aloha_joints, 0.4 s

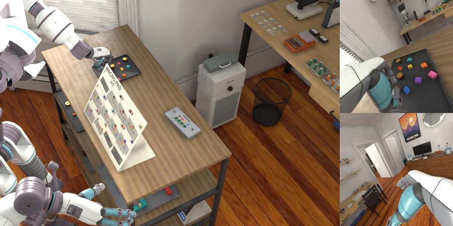R joints 49 71 -13 123 -114 61 -91, 653 -322 511, 41 70 -58, 88 -48 4, 119, tips 21 -14 152, 30 130 154, 6 130 155. L joints 96 129 -133 129 9 -59 111, 144 692 15, 3 7 -100, -30 -95 -8, 5, tips 25 -39 133, 27 -75 135, 9 -54 93. Torso joints 552. Base. Camera 990 -926 1702, -18 63 -75, 95 30 2
[1.684, 2.255, -2.320, 2.259, 0.152, -1.028, 1.938, 0.04, 0.025, -0.039, 0.133, 0.027, -0.075, 0.135, 0.009, -0.054, 0.093, 0.849, 1.233, -0.226, 2.147, -1.985, 1.068, -1.593, 1.00, 0.021, -0.014, 0.152, 0.030, 0.130, 0.154, 0.006, 0.130, 0.155, 0.552, 0.000, 0.000, 0.000]

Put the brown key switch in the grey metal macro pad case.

[1.687, 2.252, -2.326, 2.253, 0.147, -1.026, 1.942, 0.00, 0.024, -0.045, 0.133, 0.028, -0.066, 0.135, 0.009, -0.054, 0.093, 0.850, 1.232, -0.227, 2.147, -1.986, 1.069, -1.593, 1.00, 0.021, -0.014, 0.152, 0.030, 0.130, 0.154, 0.006, 0.130, 0.155, 0.552, 0.000, 0.000, 0.000]
